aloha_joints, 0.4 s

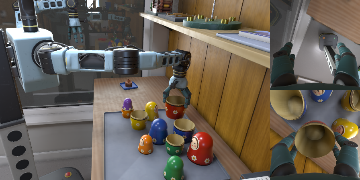R joints 95 49 -103 57 98 -83 -108, 579 -413 134, 1 0 -100, -43 90 0, 93, tips 19 -54 132, 19 55 132, -19 54 132, -19 -55 132. L joints 0 117 23 116 124 -96 124, 364 326 336, 0 0 -100, 0 -100 0, 112, tips 19 66 131, 19 -66 131, -19 -66 131, -19 66 131. Torso joints 707. Base. Camera -102 -1002 588, 53 74 -41, 82 -58 2
[-0.005, 2.050, 0.396, 2.029, 2.173, -1.670, 2.160, 1.00, 0.019, 0.066, 0.131, 0.019, -0.066, 0.131, -0.019, -0.066, 0.131, -0.019, 0.066, 0.131, 1.655, 0.852, -1.804, 0.997, 1.707, -1.450, -1.886, 0.83, 0.019, -0.054, 0.132, 0.019, 0.055, 0.132, -0.019, 0.054, 0.132, -0.019, -0.055, 0.132, 0.707, 0.000, 0.000, 0.000]

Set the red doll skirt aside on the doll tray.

[-0.006, 2.052, 0.398, 2.027, 2.173, -1.670, 2.159, 1.00, 0.019, 0.066, 0.131, 0.019, -0.066, 0.131, -0.019, -0.066, 0.131, -0.019, 0.066, 0.131, 1.829, 1.211, -1.805, 1.629, 1.662, -1.570, -1.544, 0.70, 0.019, -0.044, 0.133, 0.019, 0.037, 0.134, -0.019, 0.036, 0.133, -0.019, -0.037, 0.134, 0.707, 0.000, 0.000, 0.000]
